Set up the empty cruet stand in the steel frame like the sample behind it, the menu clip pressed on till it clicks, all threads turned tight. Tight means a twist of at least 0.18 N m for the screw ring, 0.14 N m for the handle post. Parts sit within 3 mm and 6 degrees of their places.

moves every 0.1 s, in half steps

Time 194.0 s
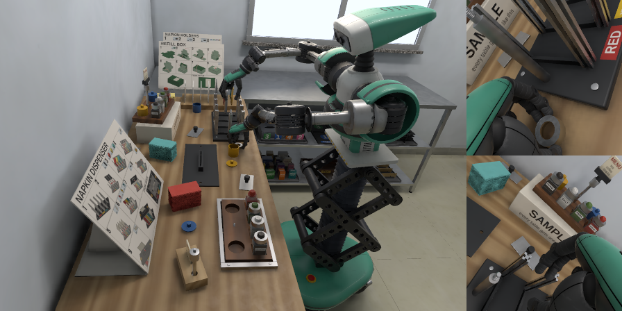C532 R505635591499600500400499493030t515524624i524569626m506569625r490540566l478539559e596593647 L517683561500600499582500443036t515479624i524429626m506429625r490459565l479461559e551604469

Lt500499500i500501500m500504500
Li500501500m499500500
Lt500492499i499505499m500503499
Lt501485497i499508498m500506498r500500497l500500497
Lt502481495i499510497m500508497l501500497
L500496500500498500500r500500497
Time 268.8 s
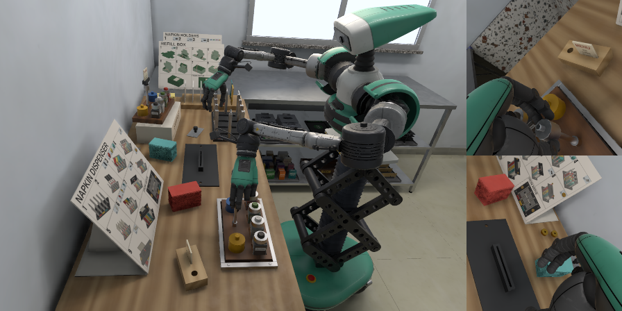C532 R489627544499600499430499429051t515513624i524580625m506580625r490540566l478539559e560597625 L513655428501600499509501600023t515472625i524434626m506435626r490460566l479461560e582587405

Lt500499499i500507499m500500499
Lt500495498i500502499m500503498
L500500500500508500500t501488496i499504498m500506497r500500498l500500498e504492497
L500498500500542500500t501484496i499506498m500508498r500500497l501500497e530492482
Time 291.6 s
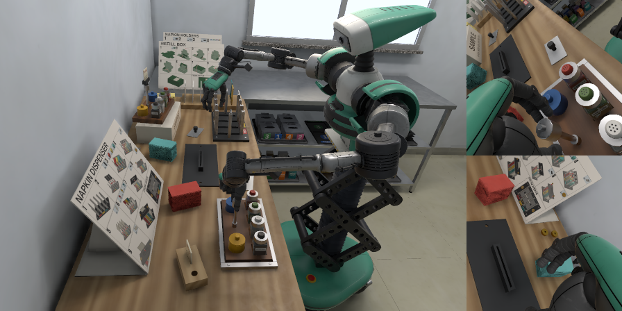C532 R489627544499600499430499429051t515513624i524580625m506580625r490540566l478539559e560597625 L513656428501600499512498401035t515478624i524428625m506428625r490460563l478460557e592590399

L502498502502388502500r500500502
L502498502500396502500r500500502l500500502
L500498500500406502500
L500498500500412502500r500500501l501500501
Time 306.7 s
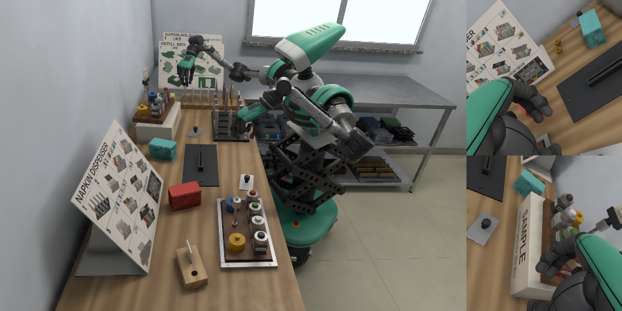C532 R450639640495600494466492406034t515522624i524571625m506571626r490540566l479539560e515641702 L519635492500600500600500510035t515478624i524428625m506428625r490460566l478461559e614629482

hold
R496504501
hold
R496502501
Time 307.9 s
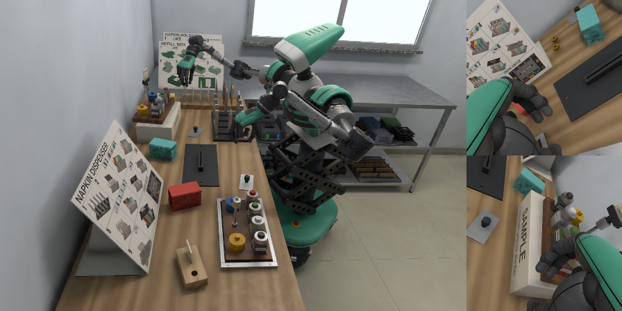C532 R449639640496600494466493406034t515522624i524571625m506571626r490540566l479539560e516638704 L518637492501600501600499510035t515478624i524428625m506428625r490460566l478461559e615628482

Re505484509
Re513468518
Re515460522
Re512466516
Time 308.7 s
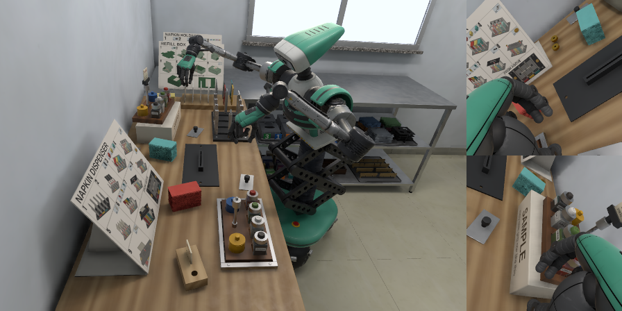C532 R449639640495600494466493406034t515522624i524571625m506571626r490540566l479539560e520627709 L518637492501600501600499510035t515478624i524428625m506428625r490460566l478461559e615628482

Re509476507
Re507476507
R500500500e507476505
Re507478505
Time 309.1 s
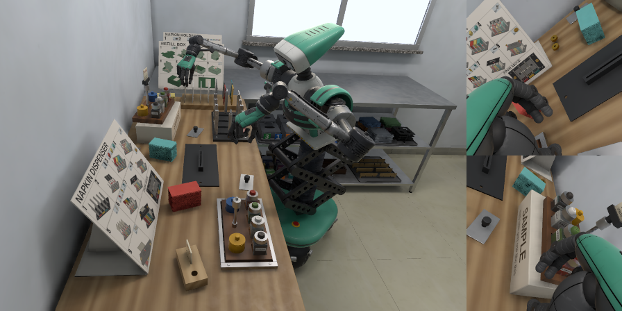C532 R449639640496600494466493406034t515522624i524571625m506571626r490540566l479539560e522622710 L518637492501600501600499510035t515478624i524428625m506428625r490460566l478461559e615629482

Re508476503 Le504494499
Re510474501
Re506476499 L500502500
Re508474501
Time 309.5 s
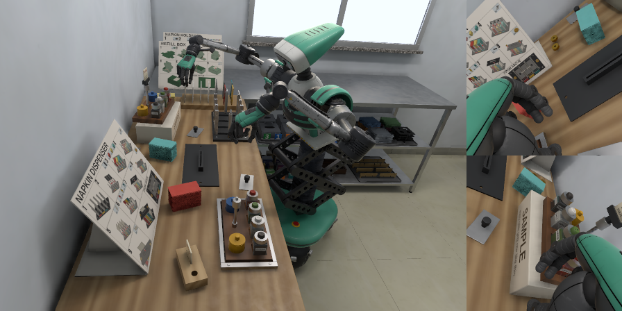C532 R449639640495600494466493406034t515522624i524571625m506571626r490540566l479539560e524617711 L518637492501600501600499510035t515478624i524428625m506428625r490460566l478461559e615628482

Re508476501 Le496506501
R502500500e508472499
Re508476499
R500500500
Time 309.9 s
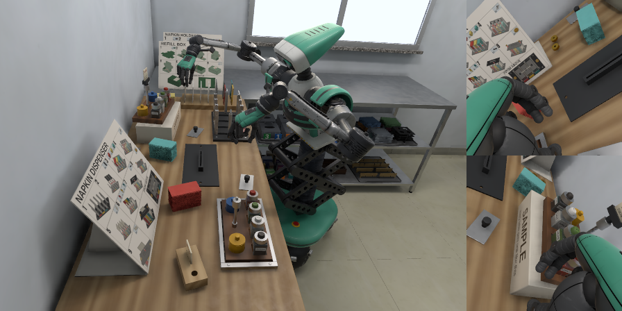C532 R449639640495600494465493406034t515522624i524571625m506571626r490540566l479539560e525611711 L518637492501600501600499510035t515478624i524428625m506428625r490460566l478461559e614629482

hold
hold
R490490503
R475482505e484496484
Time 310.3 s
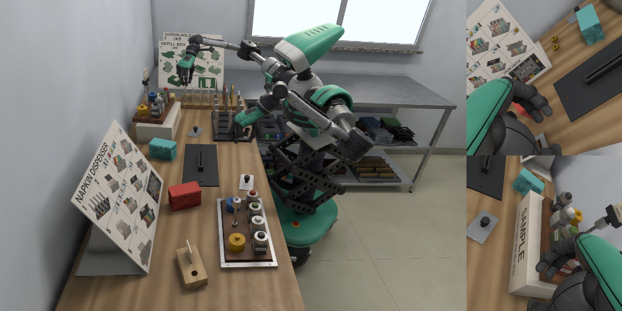C532 R448638641495600494466493406034t515522624i524571625m506571626r490540566l479539560e525611711 L518637492501600501600499510035t515478624i524428625m506428625r490460566l478461559e614629481

R437486511e460498461
R403504515e445492437
R387526517
R389540517498500500500
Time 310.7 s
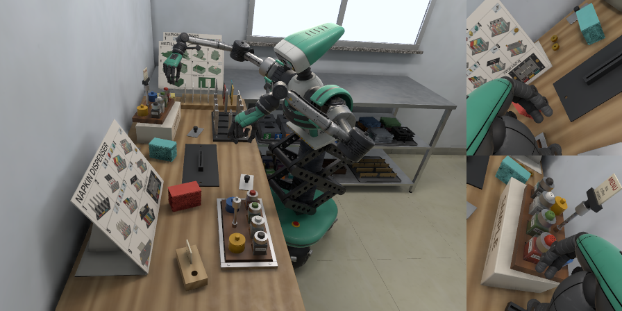C532 R429639644496600494466493406034t515522624i524571625m506571626r490540566l479539560e515609699 L518637492501600501600499510035t515478624i524428625m506428625r490460566l478461559e615629482

R415572514
R443602510
R471618506e486544488
R488616504e495540505
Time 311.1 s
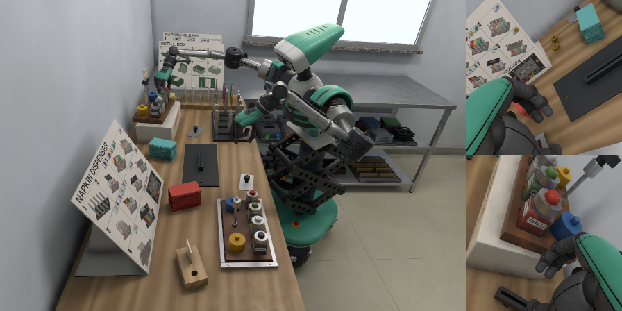C532 R418657645496600493466492406034t515522624i524571625m506571626r490540566l479539560e507617688 L518637492501600501600499510035t515478624i524428625m506428625r490460566l478461559e615629482

R498590502e501528510
R500560500e501522506
R502528500
hold
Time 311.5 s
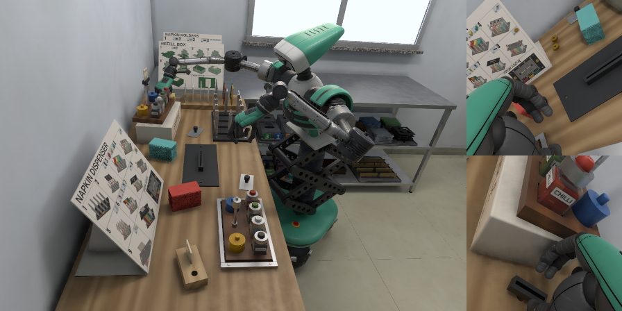C532 R418671645496600493466492406034t515522624i524571625m506571626r490540566l479539560e507622689 L518637492501600501600499510035t515478624i524428625m506428625r490460566l478461559e614629482

hold
R500498500
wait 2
R500514500
R500526500500498502500t500503500i500498500m500497500
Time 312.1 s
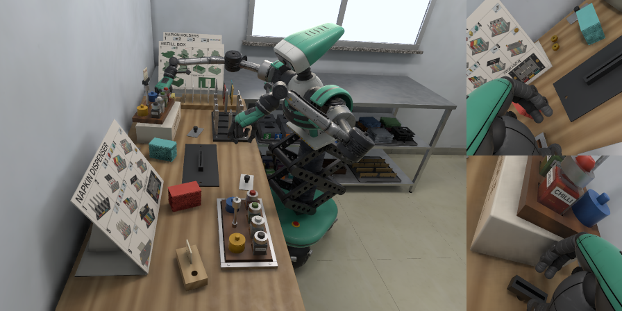C532 R418672645496600493466492406034t515522624i524571625m506571626r490540566l479539560e507622689 L518637492501600501600499510035t515478624i524428625m506428625r490460566l478461559e614629481

R500534500t500505500i500496500m500494500
R500532500t500505500i500496500
R500520500t500505500i500496500m500494500
Rt500504500i500496500m500494500
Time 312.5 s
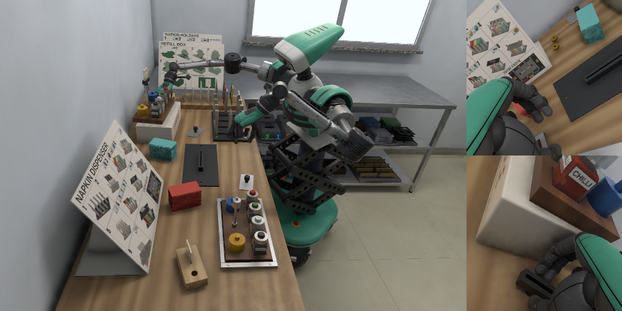C532 R418678645495600493466492406025t515527624i524567625m506566626r490540566l479539560e506625689 L518637492501600501600499510035t515478624i524428625m506428625r490460566l478461559e614629481

Rt500504500i500496500m500494500
Rt500504500i500496500m500494500
Rt500502500i500496500m500497499
Rt500499500i500496500m500499499
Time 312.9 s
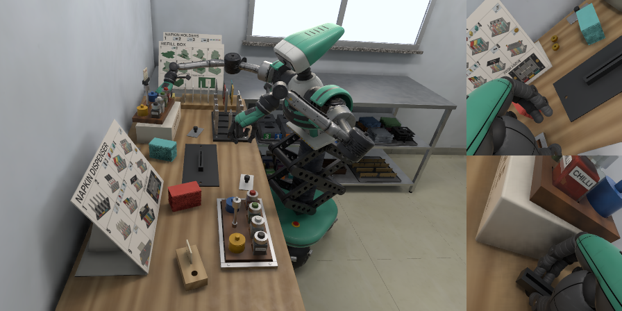C532 R418678645495600493466492406016t515530625i524562625m506560626r490540566l479539560e506625689 L518637492501600501600499510035t515478624i524428625m506428625r490460566l478461559e614629481

Rm500500499
Rt501514496i499496498m500493497r500500499l500500499
Rt502526491i498492497m499488495r500500497l501500497
Rt504533486i498488495m499484493
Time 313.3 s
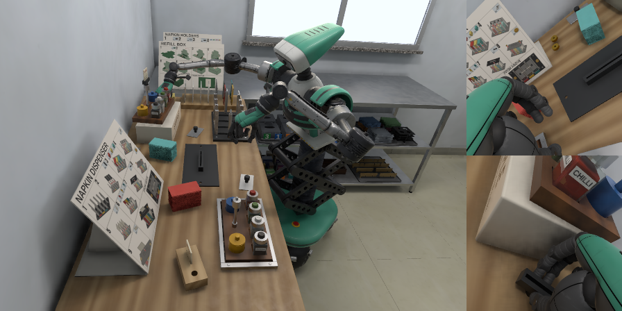C532 R418678645495600493466492406013t515532624i524560625m506559625r490540565l479539558e506625689 L518637492501600501600499510035t515478624i524428625m506428625r490460566l478461559e614629481

R500496500t503531487i498487495r500500497l501501497
R500480500500504500500i498486495m499484492r500500497
R500456500500506500500r500500497l500500498
R502418502500510500500r500500497l500500498e512462513
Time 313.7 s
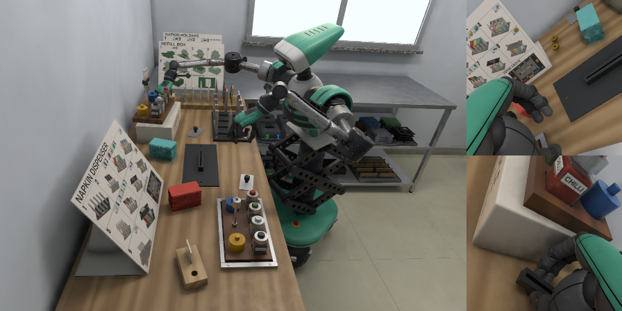C532 R418674645495600493464492407012t515532624i524560625m508559626r490540561l479540555e507623690 L518637492501600501600499510035t515478624i524428625m506428625r490460566l478461559e614629481

R504384499500514500500e514448512
R505362495500520500500i497487495m497483491r500501497l500501498e518440512
R509362489500524500500e519446509
R519366473500526500500e521444509
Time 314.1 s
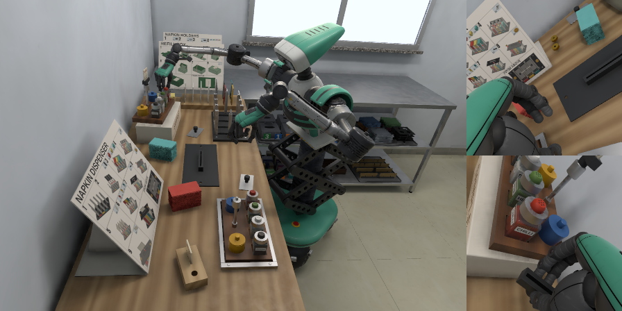C532 R419652645494600494454492411012t515532624i523560625m505559625r490540558l479540553e510612693 L518637492501600501600499510035t515478624i524428625m506428625r490460566l478461559e615629482

R534374455500528500500m501485492r500501499l500501498e526442511
R553394432500530500500
R565416414500532498500
R575440399500532498500r499501499e515474504
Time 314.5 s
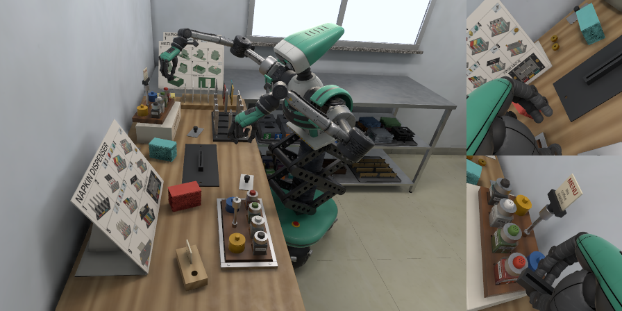C532 R427628634493600495437492423012t515532624i523560625m506558625r490541557l478541551e516601695 L518637492501600501600499510035t515478624i524428625m506428625r490460566l478461559e614629481

R580456392500534498500e507480495
R582470390500534500500e500478482
R582476388500534500500e497468466
R583482386500534498500e489468449
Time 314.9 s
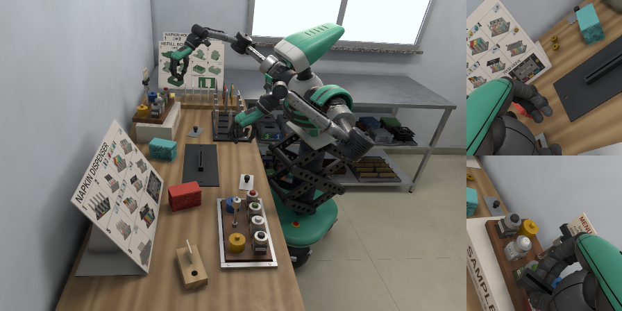C532 R443620612492600497421492440012t516532624i523560625m506558625r490542556l478542551e516596692 L518637492501600501600499510035t515478624i524428625m506428625r490460566l478461559e615629482

R583488386498534498500e491460437
R584494388500534498500
R586494387500532500500e492460410
R585494385500530500500
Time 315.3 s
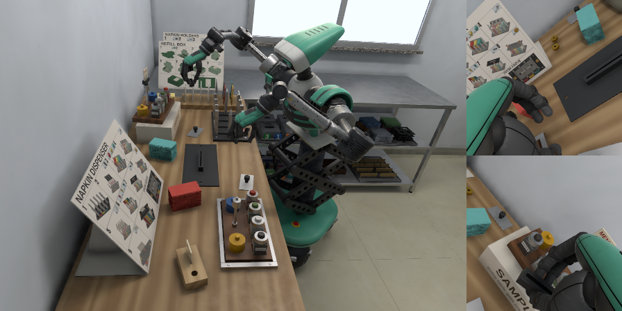C532 R462618586492600499407493463012t516532624i523560625m506558625r490542556l478542551e515588676 L518637492501600501600499510035t515478624i524428625m506428625r490460566l478461559e615629482

R583494386500528500500
R584496388500528500500t502530487r500501500
R584498388500526500500e528470377
R578502394500520500500e526486383
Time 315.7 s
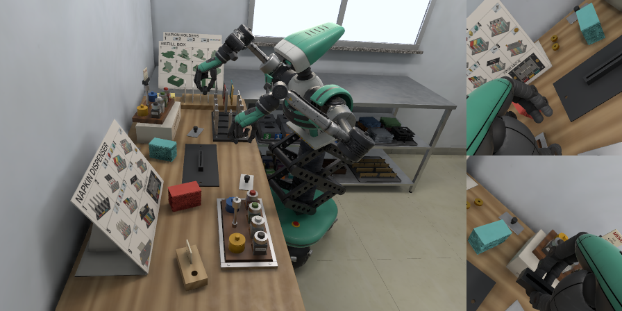C532 R479617563492600501402493482012t515532624i523560625m506558625r490543556l478542551e517581652 L518637492501600501600499510035t515478624i524428625m506428625r490460566l478461559e615629482

R568506408500516500500e520504396
R546514437498512500500
R524522468
R509516491
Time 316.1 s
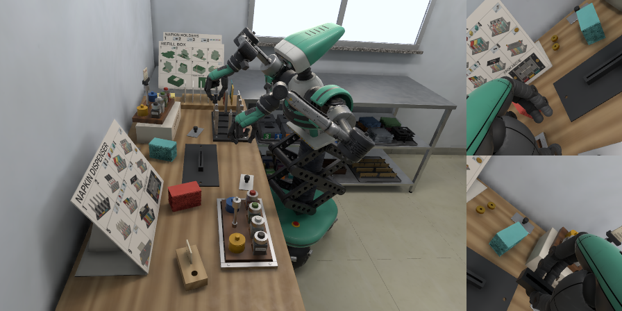C532 R490620549492600501401492491012t515532624i523560625m506558625r490543556l478542551e520582636 L518637492501600501600499510035t515478624i524428625m506428625r490460566l478461559e615629482

R502506500500500498500
hold
R500498500
Rt501530487
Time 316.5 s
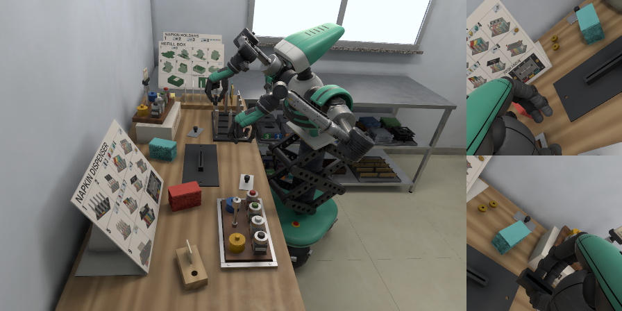C532 R490621548493600501401493491012t515532624i523560625m506558625r490543556l478542551e520583636 L518637492501600501600499510035t515478624i524428625m506428625r490460566l478461559e615629482

B501504500
B502512500
B504521500
B506529500
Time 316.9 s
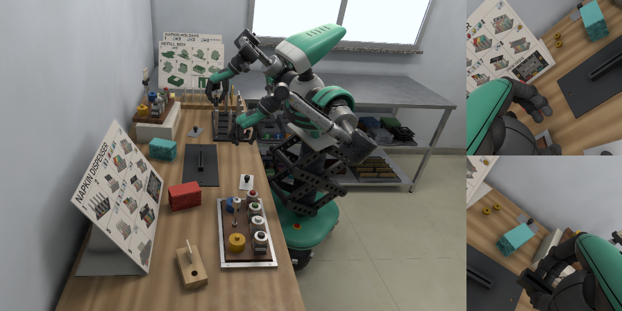C532 R491621543493600501401493491012t515532624i523560625m506559625r490543556l478542551e521583632 L519637487501600500600499510035t515478624i524428625m506428625r490460566l478461559e615629477

B508538500
B509545500
B510552500
B511558501
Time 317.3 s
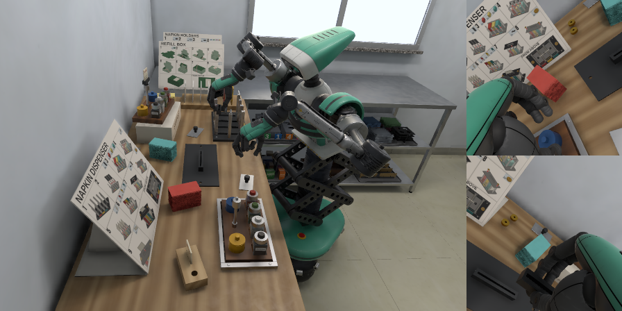C532 R494621526493600501401493491012t515532624i523560625m506559625r490543556l478542551e524583614 L522637470501600501600499510035t515478624i524428625m506428625r490460566l478461559e619629459

B512563500
B513567500
B514570500
B514572501
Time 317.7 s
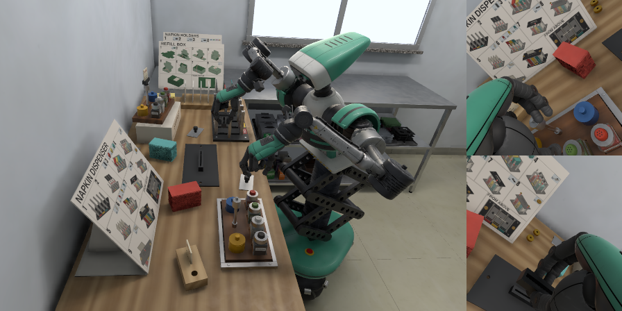C532 R500621495493600501401493491012t515532624i523560625m506559625r490543556l478542551e529583586 L529637439501600501599499510035t515478624i524428625m506428625r490460566l478461559e624629432

B514573501
B514573500
B514571500
B513568500
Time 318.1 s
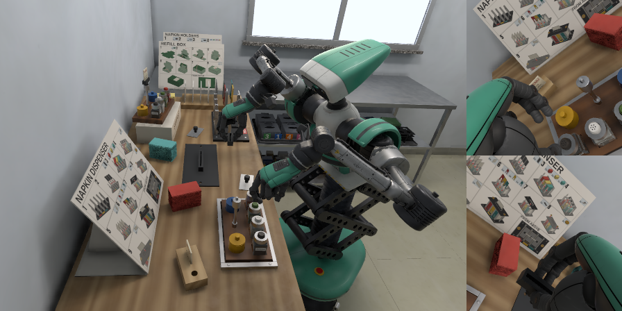C532 R507621465493600501401493491012t515532624i523560625m506559625r490543556l478542551e535583556 L535637409501600501599499510035t515478624i524428625m506428625r490460566l478461559e631629402

B513565500
B512560500
B510554501
B509548501
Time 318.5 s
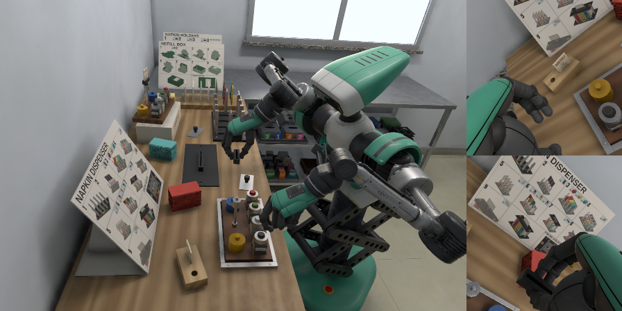C532 R511621443493600502401493491012t515532624i523560625m506559625r490543556l478542551e540583531 L539638387501600501599499510035t515478624i524428625m506428625r490460566l478461559e636629377

B508541500
B507532500
B504524500
B503515500
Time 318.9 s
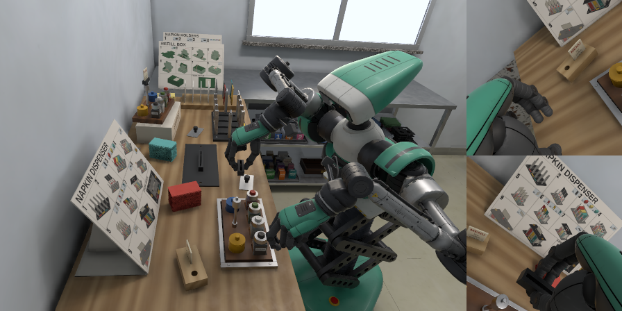C532 R514621428493600502401493491012t515532624i523560625m506559625r490543556l478542551e543583517 L542638372501600501599499510035t515478624i524428625m506428625r490460566l478461559e639629363

B501507500
Rt500529487i499488495m499484492
hold
hold
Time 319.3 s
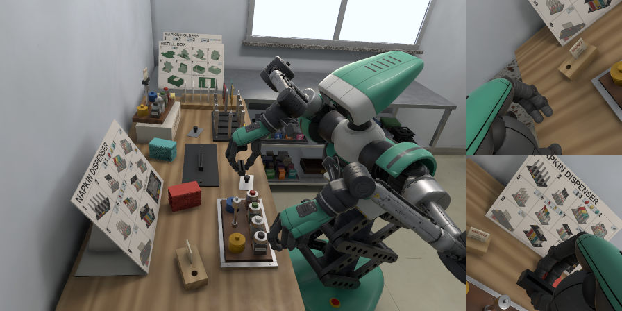C532 R514621428493600501401493491012t513532624i524559624m504559625r490543556l478542551e544583515 L542637372501600501599499510035t515478624i524428625m506428625r490460566l478461559e639629361

hold
R500518500
R498542502t503530488i498489496
R497572505
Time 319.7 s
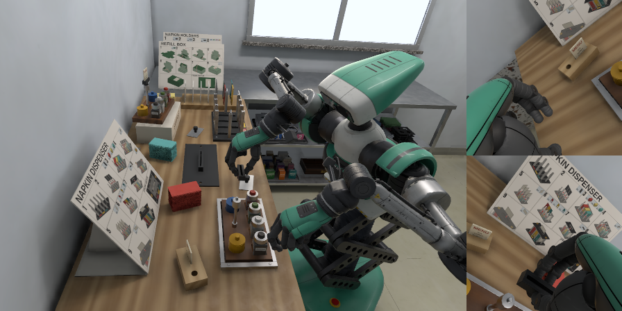C532 R514627428493600501401493491012t513532624i524559624m504559625r490543556l478542551e542584516 L543637371501600501599499510035t515478624i524428625m506428625r490460566l478461559e639629361

R497588505e480522503
R496578503
R498550502
R500524502
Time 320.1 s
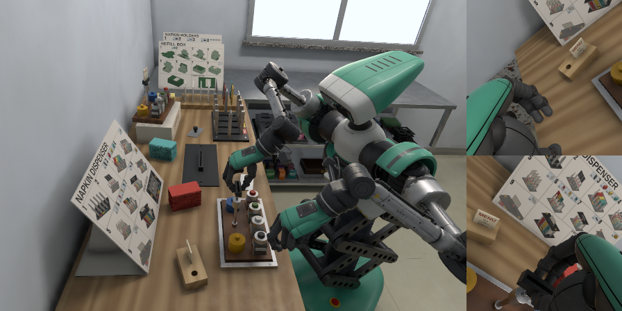C532 R513640428493600501401493491012t513532624i523559624m504559625r490543556l478542551e539588516 L542637371501600501599499510035t515478624i524428625m506428625r490460566l478461559e639628361

hold
hold
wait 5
R500498498
R500500498498498498500
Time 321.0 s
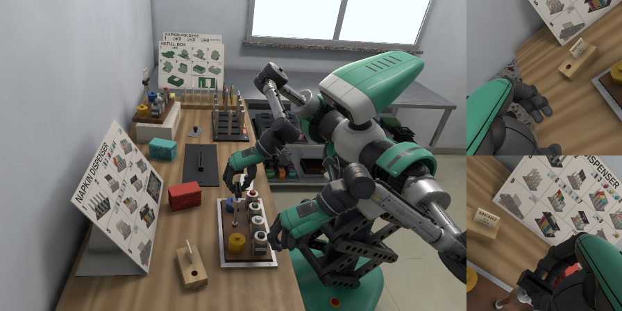C532 R513641428493600501401493491012t513532624i523559624m504559625r490543556l478542551e539588516 L542637371501600501599499510035t515478624i524428625m506428625r490460566l478461559e639628361

R500504498497496496500
R500508500
R500512500t504530488
R500512500
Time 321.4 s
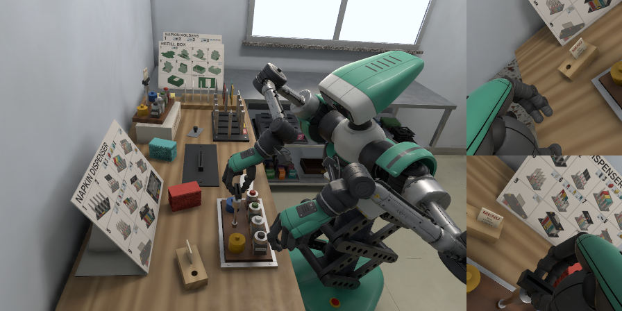C532 R513643428495600500401495489012t513532624i523559625m504559625r490543556l478542551e538589517 L542637371501600501599499510035t515478624i524428625m506428625r490460566l478461559e639628361

R500512500
R500510500
R500512502
hold
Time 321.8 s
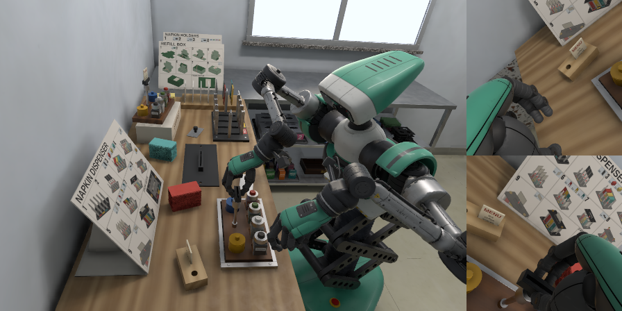C532 R513645428495600500401495489012t514532624i523560625m504558625r490543556l478542551e537590517 L542637372501600501599499510035t515478624i524428625m506428625r490460566l478461559e639628361

R500502500
hold
hold
hold
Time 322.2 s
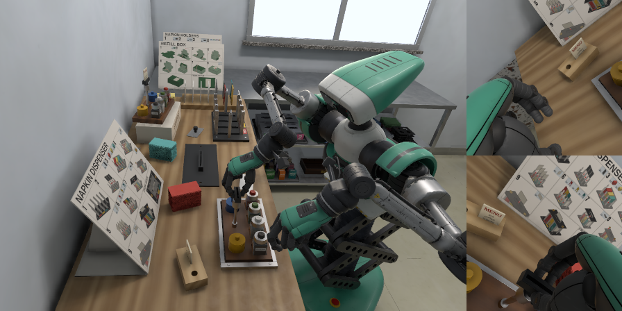C532 R513645428495600500401495489012t514532624i523560625m504558625r490543556l478542551e537590517 L542637371501600501599499510035t515478624i524428625m506428625r490460566l478461559e639628361

R500502500500496500500
R500504500500494500500m501483491
R500508500
R502512500
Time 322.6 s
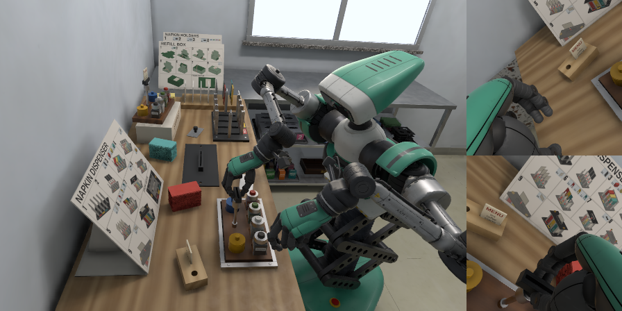C532 R513646428494600500401494487012t514532624i524559624m509558625r490543556l478542551e537591517 L543637372501600501599499510035t515478624i524428625m506428625r490460566l478461559e639628361

R502516498
R502522498
R502524498
R500528498t504531487i498488495m496485493e499504496
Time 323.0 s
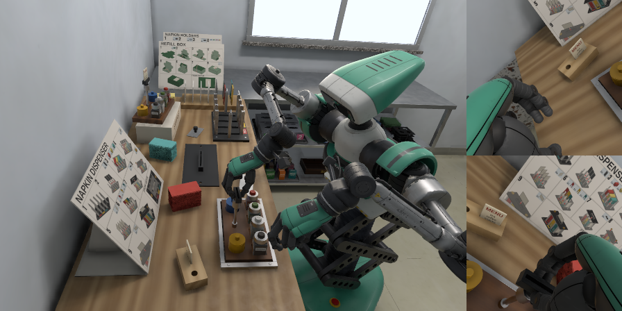C532 R513646428494600499401494487012t515532624i524559624m509559625r490543556l478542551e536591517 L543637372501600501599499510035t515478624i524428625m506428625r490460566l478461559e639628361

R500528498
R502526498502498498500
hold
hold
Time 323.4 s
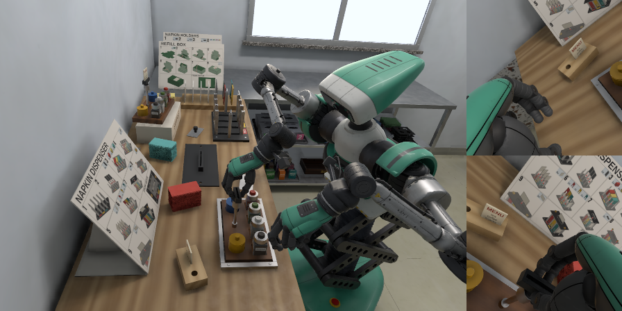C532 R513646428494600499401494486012t514532624i524559624m508559625r490543556l478542551e537591518 L543637372501600501599499510035t515478624i524428625m506428625r490460566l478461559e639629361

R500510498
R499496496
R499494496
R502496498
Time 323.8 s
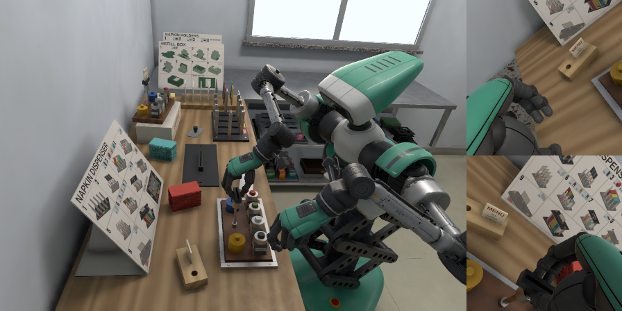C532 R513646428495600500401495486012t514532624i524559624m508559625r490543556l478542551e537591517 L542637371501600501599499510035t515478624i524428625m506428625r490460566l478461559e639629361

hold
hold
Rt503523492i498491497m498488495
R502496498500502500500t501508498i499497499m499496498
Rt500499500i500501500m501500500
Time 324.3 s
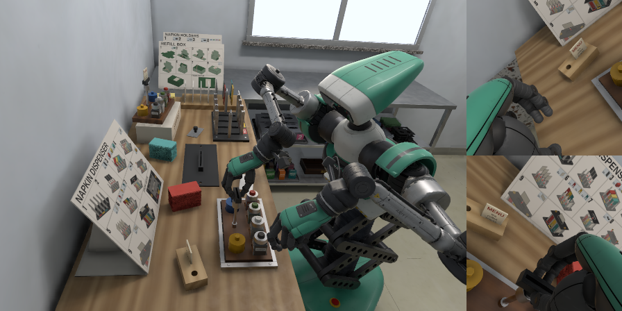C532 R513646428495600500401495486013t514532624i524560625m507559625r490543556l478542551e537590517 L542637372501600501599499510035t515478624i524428625m506428625r490460566l478461559e639629361

Rt500499500m501501500
Rt500499500i500502500m500502500
R500500500t500498500i500502500
Rt501496499i500505500m500506499r500499501l500499501
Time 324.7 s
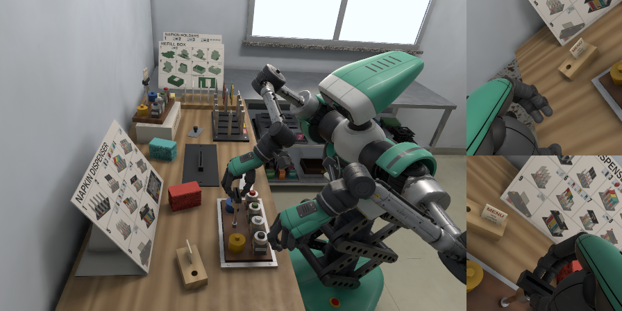C532 R513645428495600500401495487018t514529624i524562625m508562626r490543556l478542551e537590517 L542637371501600501599499510035t515478624i524428625m506428625r490460566l478461559e639629361

Ri500505500m499505499r500498504
R500502502t501498500i500503501r500499503l500499504
R500502502m499501500r500499507
Rr500499505l501499506
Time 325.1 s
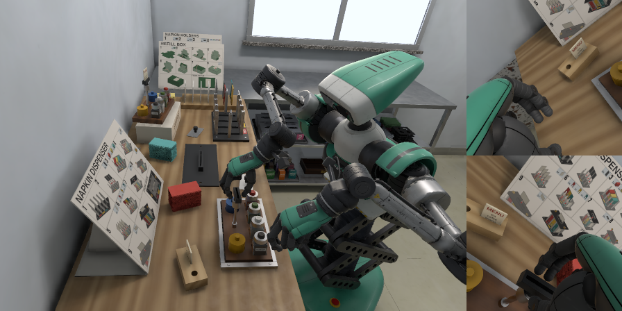C532 R513646428495600500401495487026t515526624i524567626m507567625r490541561l478540554e537590517 L542637371501600501599499510035t515478624i524428625m506428625r490460566l478461559e639629361

Rr500499505
Rt500501500r500500502l501499504
hold
R500490500r500500501
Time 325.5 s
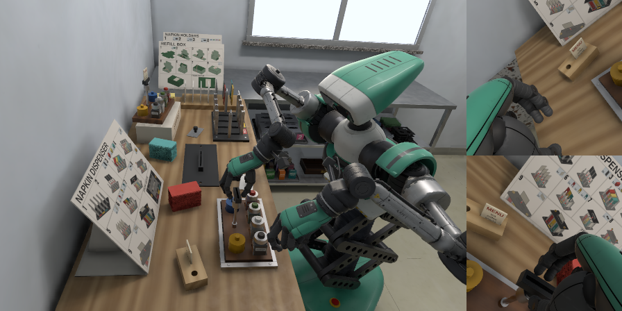C532 R513646428495600500401495487025t515527624i524567626m507567625r490540565l479539559e537591517 L542637371501600501599499510035t515478624i524428625m506428625r490460566l478461559e639629361

R500472500
R500456512 L494496503t500496500i500504500m500504500
R496452533e505478534 L485492506500498500500i500509500
R489462566e499478567 L460498516500496500500t500496500i500504500
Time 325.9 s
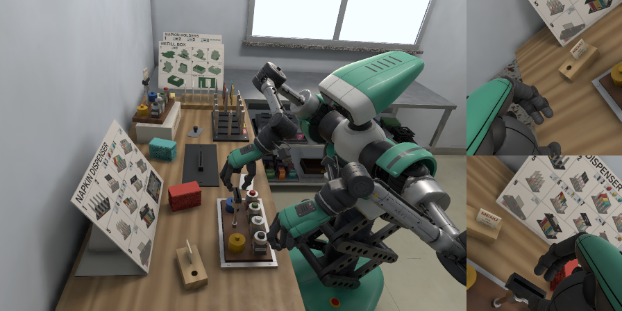C532 R513639431495600500401495487025t515527624i524567626m507567625r490540566l479539560e538588520 L541637372501600501599499511029t515475624i524432625m506431625r490460566l478461559e637629361

R482476603500500498500e492486604 L425514528500494500500t500497500i500504500m500504500
R477492630e489502627 L398530538498490500500t500497500i500502500
R476498638e494512636 L383538544498486500500t500497500m500504500
R479502640499500496500e505524637 L379542545498484500500t500497499m500501500
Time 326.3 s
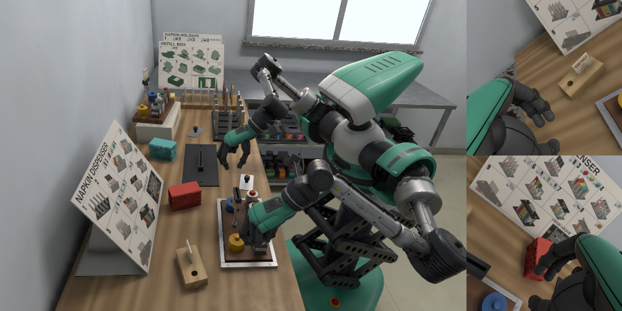C532 R509636455495600499401495487025t515527624i524567626m507567625r490540566l479539560e536587545 L522642378502600501598498517021t515472624i524436625m506435625r490460566l478461559e619630364

R479502640e517530637 L379542545498482502500t501484496i499507498m500506498r500499498l501500498
R479506640501500496500e520550633 L381546545498482502500t500499500i499500500m500500501r500499500l501500500
R477504640e523572626 L381544545498482502500t501490497i499505499m500506498r500500499l500500499
R477508642e535582620 L387546542498486502500t499507502i501497501m500498501r500500501l500500501
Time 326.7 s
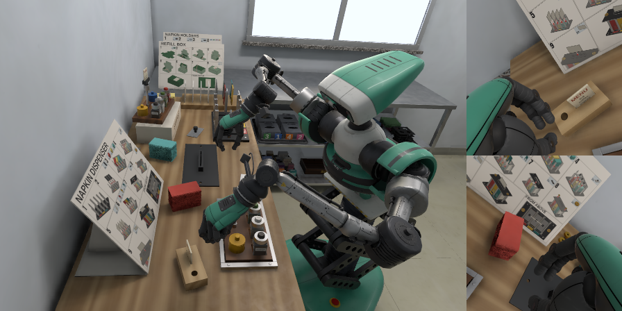C532 R504636483497600498401497487025t515527624i524567626m507567625r490540566l479539560e540597573 L498651387502600501596498529010t516464622i523439624m506439624r490459565l479461559e597631374

R477508642503502495500e550578612 L396548538498488502500
R480508634501500496500e555580595 L423544527496490503500r500500501
R482514622 L460538516t500503501
R486520593 L486526504
